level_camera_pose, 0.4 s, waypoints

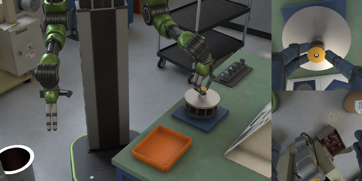R -343 1011 1299, 1 96 -27, 11 -27 -96, 126, tips 0 -75 146, 12 74 147, -12 74 147. L 288 939 1426, 0 100 -1, 80 0 61, 22, tips 0 21 144, 12 -18 146, -12 -18 146. Base. Camera 1084, 0 55 83, 100 0 0
R414753575501596473511473404126t500500500i500500500m500500500 L572735607500600499580500561022t500500500i500500500m500500500 B500500500

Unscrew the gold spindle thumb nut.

L572735607500600500588500547028t500502500i500496500m500496500
